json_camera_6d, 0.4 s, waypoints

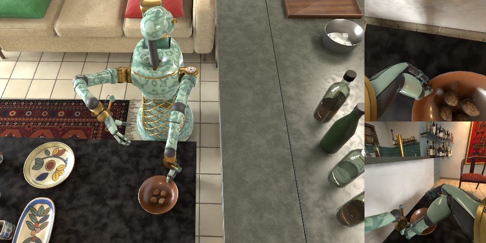R -236 51 1321, 79 34 51, 6 79 -61, 81, tips 13 -10 103, 18 89 104, 3 90 105. L -71 306 1540, -37 90 22, -42 5 -91, 1, tips 13 -32 103, 18 -45 105, 6 -46 106. Camera 1905, -3 -52 -85
{"right": {"position": [-0.236, 0.051, 1.321], "rotation": [0.609, -0.516, -0.603, 0.062, 0.788, -0.612], "gripper": 0.081, "thumb": [0.013, -0.010, 0.103], "index": [0.018, 0.089, 0.104], "middle": [0.003, 0.090, 0.105]}, "left": {"position": [-0.071, 0.306, 1.540], "rotation": [0.832, 0.423, -0.358, -0.417, 0.052, -0.907], "gripper": 0.001, "thumb": [0.013, -0.032, 0.103], "index": [0.018, -0.045, 0.105], "middle": [0.006, -0.046, 0.106]}}

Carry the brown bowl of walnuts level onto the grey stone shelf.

{"right": {"position": [-0.236, 0.051, 1.321], "rotation": [0.610, -0.517, -0.601, 0.062, 0.787, -0.614], "gripper": 0.081, "thumb": [0.013, -0.010, 0.103], "index": [0.018, 0.089, 0.104], "middle": [0.003, 0.090, 0.105]}, "left": {"position": [-0.063, 0.280, 1.528], "rotation": [0.830, 0.425, -0.361, -0.437, 0.095, -0.894], "gripper": 0.000, "thumb": [0.016, -0.058, 0.090], "index": [0.016, -0.028, 0.096], "middle": [0.004, -0.034, 0.099]}}
